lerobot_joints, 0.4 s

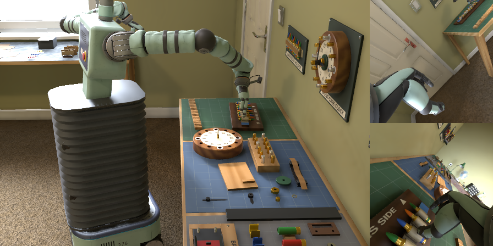R joints 97 52 -118 70 -123 113 -64, 528 -394 56, -5 -10 -99, -48 -87 12, 30, tips 13 10 104, 12 69 105, 6 37 62. L joints -41 70 60 134 116 -80 21, 301 420 202, 0 1 -100, -94 34 0, 26, tips 13 -12 104, 13 -66 105, 5 -36 62. Torso joints 223. Base. Camera -285 -1783 753, 33 84 -42, 93 -37 -1
{"right_j1.pos": 97.1, "right_j2.pos": 51.9, "right_j3.pos": -117.7, "right_j4.pos": 70.0, "right_j5.pos": -123.4, "right_j6.pos": 112.5, "right_j7.pos": -64.1, "right_grip.pos": 37, "right_thumb_x.pos": 12.6, "right_thumb_y.pos": 10.1, "right_thumb_z.pos": 104.4, "right_index_x.pos": 12.4, "right_index_y.pos": 68.7, "right_index_z.pos": 105.4, "right_middle_x.pos": 5.7, "right_middle_y.pos": 36.6, "right_middle_z.pos": 62.3, "left_j1.pos": -40.8, "left_j2.pos": 69.8, "left_j3.pos": 60.0, "left_j4.pos": 133.9, "left_j5.pos": 116.3, "left_j6.pos": -80.1, "left_j7.pos": 20.9, "left_grip.pos": 33, "left_thumb_x.pos": 12.6, "left_thumb_y.pos": -12.2, "left_thumb_z.pos": 104.4, "left_index_x.pos": 13.0, "left_index_y.pos": -66.1, "left_index_z.pos": 105.3, "left_middle_x.pos": 5.3, "left_middle_y.pos": -36.4, "left_middle_z.pos": 62.0, "t1.pos": 223.3, "forward.pos": 0.0, "left.pos": 0.0, "turn_left.pos": 0.0}

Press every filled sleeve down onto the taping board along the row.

{"right_j1.pos": 96.7, "right_j2.pos": 54.7, "right_j3.pos": -118.3, "right_j4.pos": 72.2, "right_j5.pos": -124.0, "right_j6.pos": 111.0, "right_j7.pos": -63.5, "right_grip.pos": 38, "right_thumb_x.pos": 13.1, "right_thumb_y.pos": 9.6, "right_thumb_z.pos": 104.6, "right_index_x.pos": 12.4, "right_index_y.pos": 68.9, "right_index_z.pos": 105.4, "right_middle_x.pos": 5.7, "right_middle_y.pos": 36.6, "right_middle_z.pos": 62.4, "left_j1.pos": -40.8, "left_j2.pos": 69.8, "left_j3.pos": 60.0, "left_j4.pos": 133.9, "left_j5.pos": 116.3, "left_j6.pos": -80.1, "left_j7.pos": 20.9, "left_grip.pos": 33, "left_thumb_x.pos": 13.2, "left_thumb_y.pos": -12.0, "left_thumb_z.pos": 104.4, "left_index_x.pos": 13.0, "left_index_y.pos": -66.2, "left_index_z.pos": 105.3, "left_middle_x.pos": 5.3, "left_middle_y.pos": -36.5, "left_middle_z.pos": 61.7, "t1.pos": 223.4, "forward.pos": -0.1, "left.pos": 0.1, "turn_left.pos": 0.0}
